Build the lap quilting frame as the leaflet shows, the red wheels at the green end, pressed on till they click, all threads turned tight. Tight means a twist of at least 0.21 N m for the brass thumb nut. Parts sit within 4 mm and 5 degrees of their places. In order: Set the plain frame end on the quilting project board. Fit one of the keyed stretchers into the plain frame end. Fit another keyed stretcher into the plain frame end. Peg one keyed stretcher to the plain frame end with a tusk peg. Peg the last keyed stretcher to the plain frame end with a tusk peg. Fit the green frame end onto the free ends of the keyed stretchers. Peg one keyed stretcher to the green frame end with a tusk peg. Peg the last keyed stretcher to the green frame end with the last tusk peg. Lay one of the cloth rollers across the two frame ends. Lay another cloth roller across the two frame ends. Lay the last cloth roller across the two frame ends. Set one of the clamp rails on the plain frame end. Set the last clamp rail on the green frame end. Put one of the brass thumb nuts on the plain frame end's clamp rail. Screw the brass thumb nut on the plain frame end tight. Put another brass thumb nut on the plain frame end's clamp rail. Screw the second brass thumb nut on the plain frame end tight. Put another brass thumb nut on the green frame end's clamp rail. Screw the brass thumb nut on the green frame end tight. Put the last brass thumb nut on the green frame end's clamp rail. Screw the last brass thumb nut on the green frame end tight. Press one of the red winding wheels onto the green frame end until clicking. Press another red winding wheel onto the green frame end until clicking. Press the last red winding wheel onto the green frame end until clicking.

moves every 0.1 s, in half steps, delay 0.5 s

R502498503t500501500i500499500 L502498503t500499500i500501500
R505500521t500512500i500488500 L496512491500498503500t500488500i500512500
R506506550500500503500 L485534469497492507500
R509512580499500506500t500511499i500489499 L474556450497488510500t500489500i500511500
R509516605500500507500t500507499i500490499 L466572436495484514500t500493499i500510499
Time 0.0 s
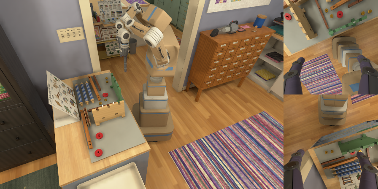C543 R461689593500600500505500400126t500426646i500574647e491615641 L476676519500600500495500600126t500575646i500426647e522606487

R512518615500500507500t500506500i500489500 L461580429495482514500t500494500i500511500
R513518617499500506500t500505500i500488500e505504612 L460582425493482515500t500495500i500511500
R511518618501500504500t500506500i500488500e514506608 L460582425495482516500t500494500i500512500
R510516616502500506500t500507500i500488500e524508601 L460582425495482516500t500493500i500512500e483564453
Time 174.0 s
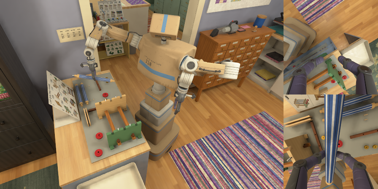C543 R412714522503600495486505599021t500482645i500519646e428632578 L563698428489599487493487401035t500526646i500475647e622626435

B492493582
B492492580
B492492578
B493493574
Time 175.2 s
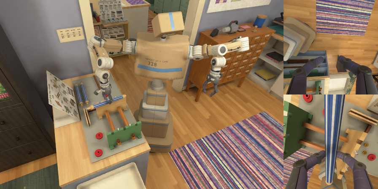C543 R450714457505600497430505572021t500482645i500519646e429632511 L627698470498599483552487416035t500526646i500475647e670626510

hold
hold
hold
R514500509503482500500
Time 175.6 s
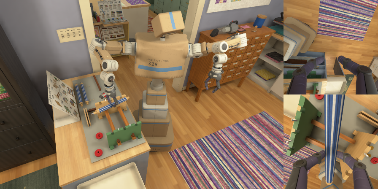C543 R457713451505600497425505566021t500482645i500519646e433632502 L632698478500599483559486420035t500526646i500475647e673626524

R531506512507460503500
R543510516509444506500
R550510518512436506500
R554512520512432503500
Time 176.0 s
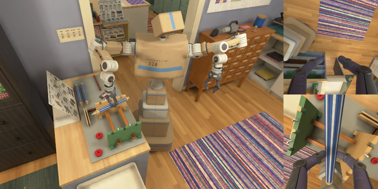C543 R457713451505600497425505566021t500482645i500519646e433632502 L632698477500599483559486420035t500526646i500475647e673626524

R554512520512430503500
R552512521513430501500
R552514521514432499500
R550522521516436498500
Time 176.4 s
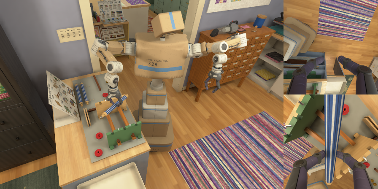C543 R464715453502600504409500540021t500482645i500519646e438631498 L632698477500599483559486420035t500526646i500475647e673626524

R543532518513444498500
R527542513509464499500
R510542507503484498500
R500526503
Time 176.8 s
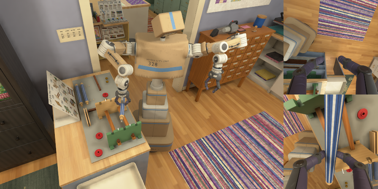C543 R475719457496599513400497491021t500482645i500519646e449630493 L632698477500599483559486420035t500526646i500475647e673626524

hold
R500498503
hold
hold
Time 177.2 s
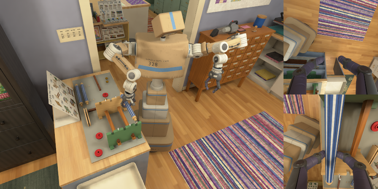C543 R483728460491598519410500457021t500482645i500519646e460634487 L633699477500599483559487420035t500526646i500475647e673626524

R497502502
R497506502497500500500
R497508502
R498508504496500498500
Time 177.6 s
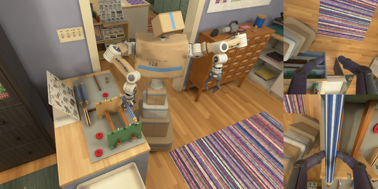C543 R483729460491598519410500457021t500482645i500519646e460635487 L632698477500599483559487420035t500526646i500475647e673626524

R498510504496500498500
R498510504496500498500
R498508504496500498500
R497504507
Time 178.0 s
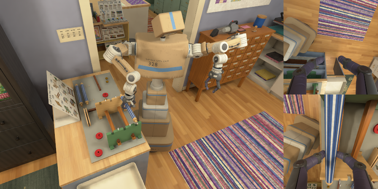C543 R483730460491598518409500457021t500482645i500519646e459636487 L632698477500599483559487420035t500526646i500475647e673626524

R496500508
hold
R498500504501500502500
R498504504504500502500
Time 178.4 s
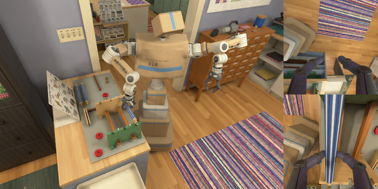C543 R483733460492599516409500457021t500482645i500519646e457637487 L632698477500599483559487420035t500526646i500475647e673626524

R500506503507500503500
R498508501507500503500
R500508503507500503500
R497508502505500504500
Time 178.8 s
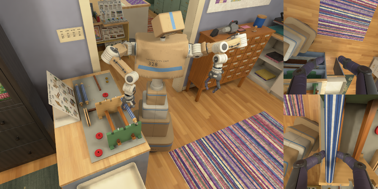C543 R482733461493599515410500457021t500482645i500519646e456637487 L632698477500599483559487420035t500526646i500475647e673626524

R497506502505500504500
R498506501504500502500
R500504503
hold
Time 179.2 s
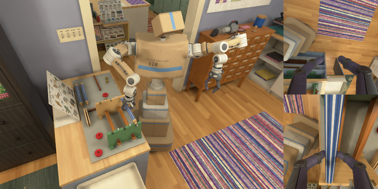C543 R482736461491598520410500457021t500482645i500519646e460640486 L632699477500599483559487420035t500526646i500475647e673626524

hold
Rt500515494i500477490
Rt500501500i500499500
Rt500498500i500502500
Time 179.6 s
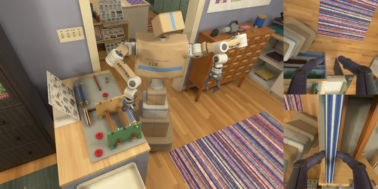C543 R482737461489597523410500457021t500482645i500519646e463641484 L633699477500599483559487420035t500526646i500475647e673626524

Rt500496500i500504500
Rt500493500i500506500
Rt500492500i500507500
Rt500495500i500505500
hold
R500486500
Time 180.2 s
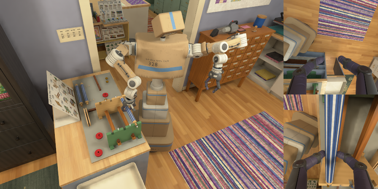C543 R482737461489597523410500457026t500479646i500521646e463641484 L633699477500599483559487420035t500526646i500475647e673626524

R504464495
R495450494498508501500
R479446498497522502500
R457458506494538502500
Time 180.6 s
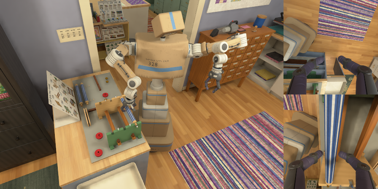C543 R482738461489597523410500457039t500472646i500527646e463641484 L632698477500599483559487420035t500526646i500475647e673626524

R439472515492552503500
R430482519490560503500
R429486522490562503500
R429486522491564504500e428496540
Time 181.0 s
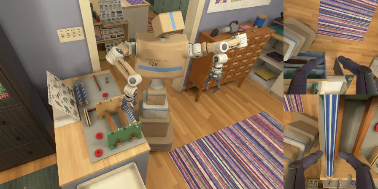C543 R481729459490597522407498464039t500472646i500528646e461636486 L633699477500599483559487420035t500526646i500475647e673626524

R428484520489564505500
R426486521489564505500
R428490523491564504500
R428492523493564500500
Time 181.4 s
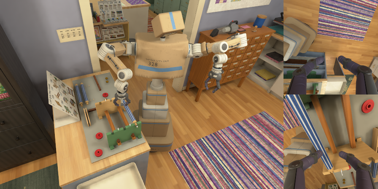C543 R470725462496598519400496498039t500472646i500528646e449635491 L632698477500599483559487420035t500526646i500475647e673626524

R428496520494564499500
R431498520496562498500
R437498519496558498500
R447496516496548498500
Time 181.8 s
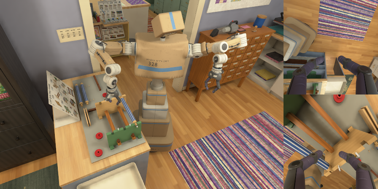C543 R453722466501599511413495549039t500472646i500528646e429635504 L632698477500599483559487420035t500526646i500475647e673626524

R461496511497536500500
R477498509498522501500
hold
hold
